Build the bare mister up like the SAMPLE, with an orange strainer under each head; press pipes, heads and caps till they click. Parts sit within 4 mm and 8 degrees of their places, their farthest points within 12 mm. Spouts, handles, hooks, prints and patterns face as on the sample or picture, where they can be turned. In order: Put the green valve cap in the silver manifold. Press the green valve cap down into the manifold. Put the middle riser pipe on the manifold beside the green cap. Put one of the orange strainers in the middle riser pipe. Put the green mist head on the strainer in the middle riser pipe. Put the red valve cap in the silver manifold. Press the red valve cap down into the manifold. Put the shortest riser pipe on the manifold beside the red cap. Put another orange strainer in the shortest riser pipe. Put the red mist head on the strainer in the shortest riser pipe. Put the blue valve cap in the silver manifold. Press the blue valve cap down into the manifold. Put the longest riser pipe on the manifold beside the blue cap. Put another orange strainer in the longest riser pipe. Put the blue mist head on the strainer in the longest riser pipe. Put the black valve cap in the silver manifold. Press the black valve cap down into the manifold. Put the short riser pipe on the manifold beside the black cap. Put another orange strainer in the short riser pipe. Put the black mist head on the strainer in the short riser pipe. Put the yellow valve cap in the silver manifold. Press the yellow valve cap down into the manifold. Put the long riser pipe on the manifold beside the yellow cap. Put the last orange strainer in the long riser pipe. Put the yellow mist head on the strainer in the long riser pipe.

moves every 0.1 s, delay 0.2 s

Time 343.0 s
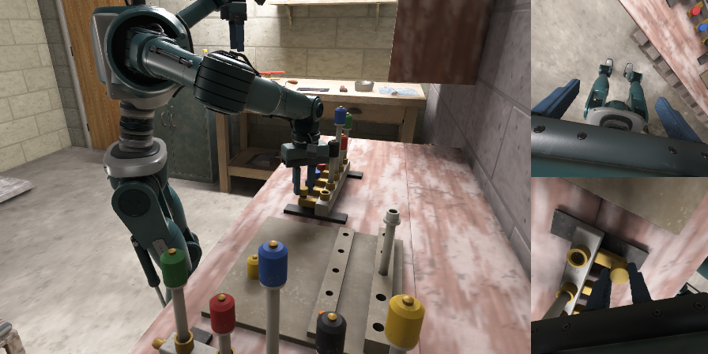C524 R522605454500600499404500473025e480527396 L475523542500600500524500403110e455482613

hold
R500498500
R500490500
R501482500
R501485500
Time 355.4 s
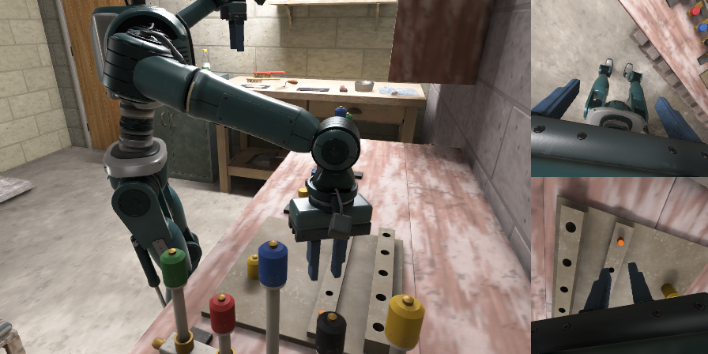C524 R519597360500600502401500483027e451520381 L475523542500600500524500403110e455482613

hold
hold
hold
R501507501
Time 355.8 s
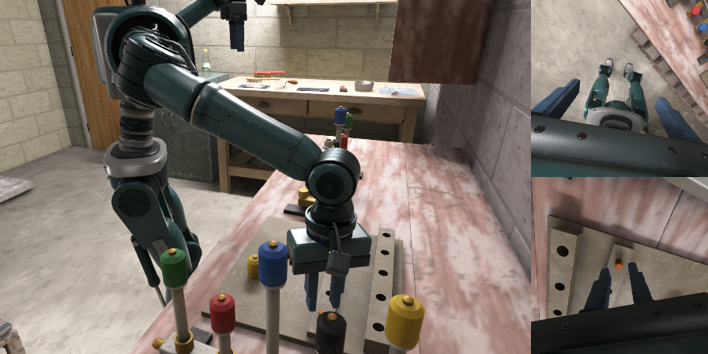C524 R518604355500600502401500483027e455521382 L475523542500600500524500403110e455482613

R501515501
R500517501
R500513500
R500507500
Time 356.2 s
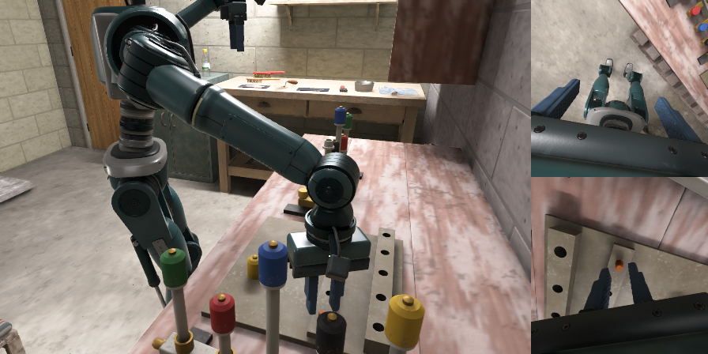C524 R519607355500600501401500483027e456522383 L475523542500600500524500403110e455482613

hold
hold
R500500500500500499482
hold
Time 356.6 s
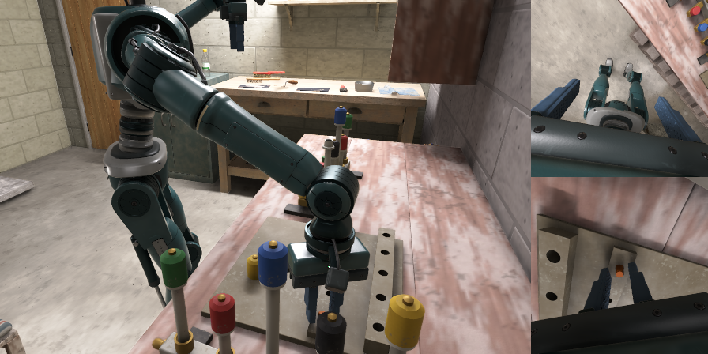C524 R519610355500600502401500483027e458523383 L475523542500600500524500403110e455482613

hold
hold
hold
hold
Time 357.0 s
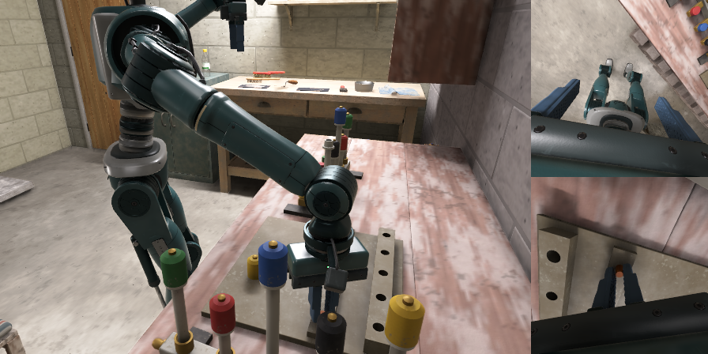C524 R519610355501600502401501483011e457523383 L475523542500600500524500403110e455482613

R500498500
R500488501
R501476504
R505470516
R509469529
